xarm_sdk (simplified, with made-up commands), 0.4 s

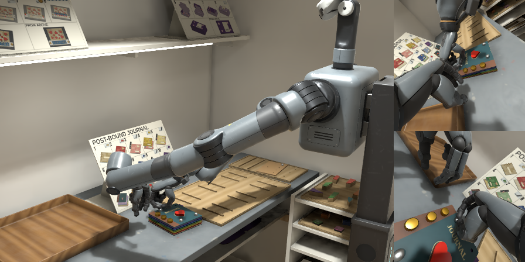R 607 181 43, 4 3 -100, 94 33 5, 0, tips 17 37 107, 24 51 109, 6 44 75, -13 40 67. L 602 307 89, 0 0 -100, -18 98 0, 29, tips 17 -24 124, 26 -70 125, 6 -70 124, -13 -40 67. Base. Camera -353 1505 806, 50 -82 -27, -85 -53 3
right.set_servo_cartesian([606.8, 180.9, 43.4, 177.4, -0.9, 109.6])
right.set_gripper_position(0)
right.move_thumb(17.3, 37.3, 107.0)
right.move_index(24.3, 50.8, 108.6)
right.move_middle(5.6, 43.7, 75.0)
right.move_ring(-13.1, 40.3, 66.6)
left.set_servo_cartesian([602.3, 307.3, 88.7, 179.8, -0.2, -169.5])
left.set_gripper_position(261)
left.move_thumb(16.5, -23.9, 123.6)
left.move_index(25.6, -69.7, 124.8)
left.move_middle(5.6, -70.0, 124.5)
left.move_ring(-13.1, -40.3, 66.9)
base.move(0.0, 0.0, 0.0)

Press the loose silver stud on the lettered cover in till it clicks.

right.set_servo_cartesian([607.3, 180.6, 25.9, 177.7, -0.7, 109.5])
right.move_thumb(17.2, 40.5, 107.4)
right.move_index(24.7, 50.7, 109.3)
right.move_middle(5.6, 43.8, 74.7)
right.move_ring(-13.1, 40.3, 66.7)
left.set_servo_cartesian([604.3, 307.8, 86.8, 179.8, -0.3, -169.5])
left.move_thumb(16.6, -24.0, 123.7)
left.move_index(26.1, -70.3, 124.8)
left.move_middle(5.6, -70.3, 125.1)
left.move_ring(-13.3, -40.0, 66.3)
base.move(0.1, 0.0, 0.0)
